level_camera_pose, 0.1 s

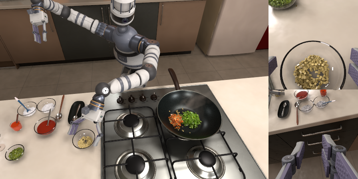R -532 502 956, 13 68 -72, -98 18 -1, 30. L -223 697 424, -36 60 -71, -89 0 45, 114. Camera 729, 0 69 73, 100 0 0
R367625489513568428402518499030 L444674356464560429411500545114

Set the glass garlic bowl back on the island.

L445665361464560429411500545114
